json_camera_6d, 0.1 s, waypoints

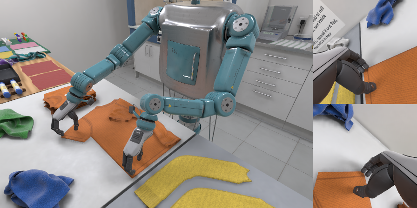R -383 114 784, 1 85 53, -84 30 -46, 40, tips 15 19 125, 22 75 125, 4 75 125. L -76 209 631, 0 84 54, 45 -48 75, 41, tips 15 -19 125, 21 -75 126, 4 -74 126. Base. Camera 1364, 0 -84 -54
{"right": {"position": [-0.383, 0.114, 0.784], "rotation": [0.550, 0.443, -0.708, -0.835, 0.297, -0.463], "gripper": 0.040, "thumb": [0.015, 0.019, 0.125], "index": [0.022, 0.075, 0.125], "middle": [0.004, 0.075, 0.125]}, "left": {"position": [-0.076, 0.209, 0.631], "rotation": [-0.895, -0.241, 0.377, 0.447, -0.484, 0.752], "gripper": 0.041, "thumb": [0.015, -0.019, 0.125], "index": [0.021, -0.075, 0.126], "middle": [0.004, -0.074, 0.126]}, "base": [0.000, 0.000, 0.000]}

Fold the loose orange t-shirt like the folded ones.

{"right": {"position": [-0.384, 0.120, 0.788], "rotation": [0.551, 0.443, -0.707, -0.834, 0.296, -0.465], "gripper": 0.041, "thumb": [0.015, 0.019, 0.125], "index": [0.021, 0.075, 0.125], "middle": [0.004, 0.074, 0.126]}, "left": {"position": [-0.076, 0.215, 0.636], "rotation": [-0.888, -0.246, 0.389, 0.460, -0.471, 0.752], "gripper": 0.040, "thumb": [0.015, -0.019, 0.125], "index": [0.021, -0.074, 0.126], "middle": [0.004, -0.074, 0.125]}, "base": [0.000, 0.000, 0.000]}
